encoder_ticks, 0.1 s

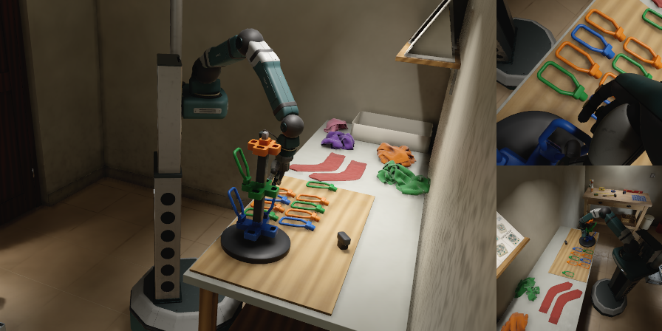R joints 67 56 78 55 -119, 238 -516 1034, -43 -34 -84, 45 72 -53, 16, tips 17 25 107, 19 68 108, 7 44 70. Torso joints 848. Base. Camera -153 -1931 1727, 20 90 -39, 98 -18 7
2811,2689,2938,2679,694,16,17,25,107,19,68,108,7,44,70,848,0,0,2048

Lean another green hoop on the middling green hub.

2810,2689,2939,2679,692,14,17,26,106,18,68,108,7,44,74,848,0,0,2048
